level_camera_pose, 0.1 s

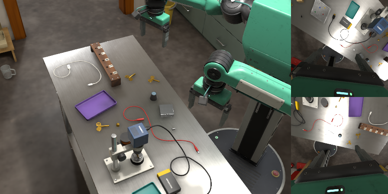R 59 791 1077, 1 100 0, -76 1 65, 101. L 230 817 707, 0 100 0, -77 0 64, 110. Camera 1166, 2 73 69, 100 -3 0
R515698519501600500424501565101 L558704427500600500423500564110

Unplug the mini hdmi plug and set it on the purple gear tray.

R515703508500600500427500569096 L564705421500600500423500564110
